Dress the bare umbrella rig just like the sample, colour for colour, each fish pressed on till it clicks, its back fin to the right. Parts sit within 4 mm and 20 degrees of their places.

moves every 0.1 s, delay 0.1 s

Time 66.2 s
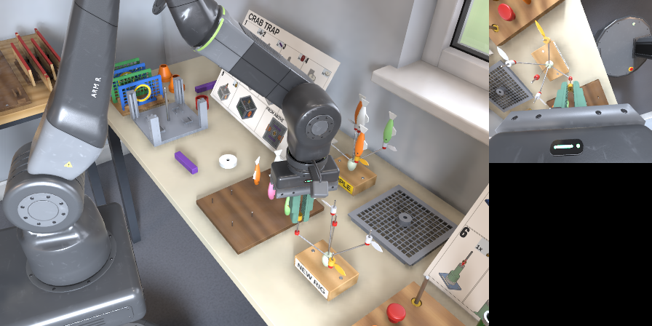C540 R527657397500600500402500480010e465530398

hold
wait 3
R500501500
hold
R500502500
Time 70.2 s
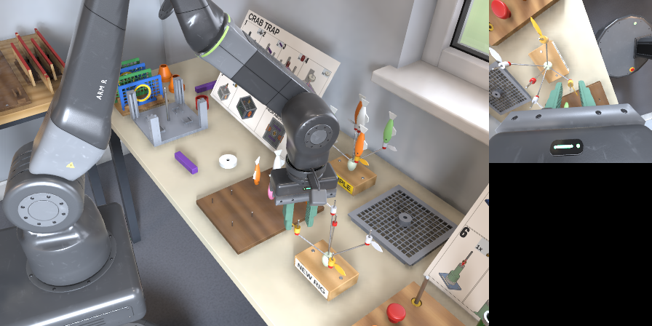C540 R527662397500600500402500480031e467531398

R504477515500494500500
R507486525500487500500
R509496532500484500500
R509503534500484500500
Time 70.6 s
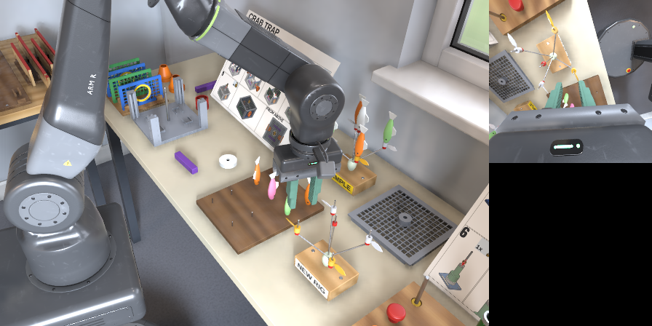C540 R529651403500600500404500470031e461529399

R509505535500484500500
R509504535500483500500
R509504534500483500500
R509505534500484500500
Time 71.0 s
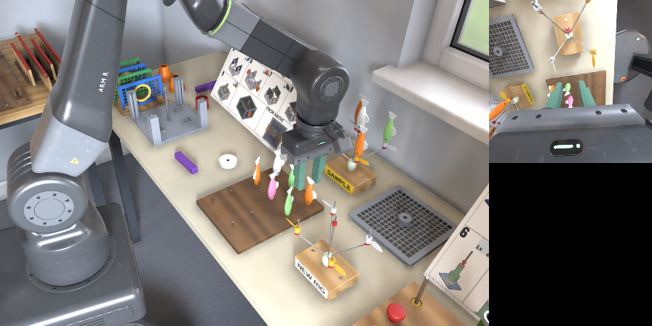C540 R533652418500600500415500448031e465532406

R508505534500484500500
R507505534501484500500
R507507534501486500500
R507511532500489500500
